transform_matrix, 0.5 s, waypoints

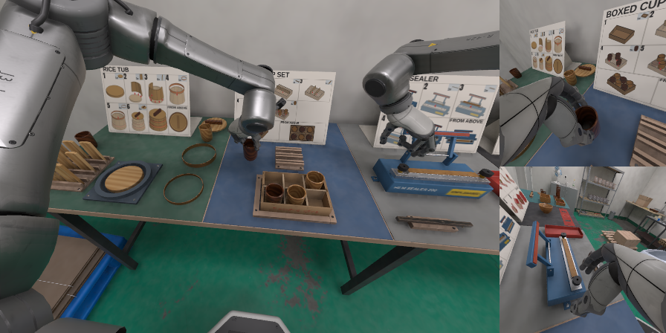R 627 -400 163, 25 -19 -95, -58 -81 1, 68, tips 12 9 134, 25 93 136, 7 93 135, -11 43 71. L 654 65 115, 28 -21 -94, -60 -80 0, 48, tips 13 -16 134, 25 -81 135, 7 -81 135, -11 -44 62. Base. Head 6 43. Camera 138 8 495, 72 8 -69, 11 -99 0
right matrix: 0.774 -0.581 0.252 0.627 -0.550 -0.814 -0.188 -0.400 0.314 0.007 -0.949 0.163; gripper: 0.068; thumb: 0.012 0.009 0.134; index: 0.025 0.093 0.136; middle: 0.007 0.093 0.135; ring: -0.011 0.043 0.071
left matrix: 0.748 -0.601 0.283 0.654 -0.564 -0.799 -0.207 0.065 0.351 -0.005 -0.936 0.115; gripper: 0.048; thumb: 0.013 -0.016 0.134; index: 0.025 -0.081 0.135; middle: 0.007 -0.081 0.135; ring: -0.011 -0.044 0.062
base: 0.000 0.000 0.000
head: 0.111 0.759

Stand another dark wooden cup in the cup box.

right matrix: 0.774 -0.581 0.253 0.627 -0.550 -0.814 -0.187 -0.400 0.315 0.006 -0.949 0.164; gripper: 0.066; thumb: 0.011 0.009 0.134; index: 0.026 0.093 0.136; ring: -0.011 0.043 0.070
left matrix: 0.752 -0.601 0.270 0.588 -0.566 -0.799 -0.201 -0.032 0.337 -0.002 -0.942 0.139; gripper: 0.034; thumb: 0.014 -0.030 0.132; index: 0.025 -0.075 0.134; middle: 0.007 -0.073 0.133; ring: -0.011 -0.046 0.060
head: 0.107 0.758
